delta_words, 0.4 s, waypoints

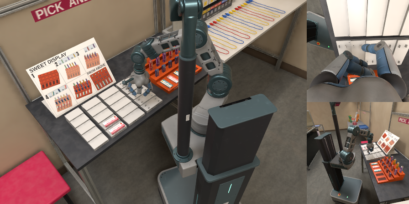R -128 940 998, -8 100 3, 6 -2 100, 0, tips 0 23 127, 28 0 158, 0 -18 94, -26 0 158. Base. Camera 1875, -4 71 70, 100 6 0

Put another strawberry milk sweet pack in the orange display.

R left 80 up 6 near 79 tipnear 2 cw 25 tipleft 1 open 1t500505494i500500500m500495500r500500500 B500500500
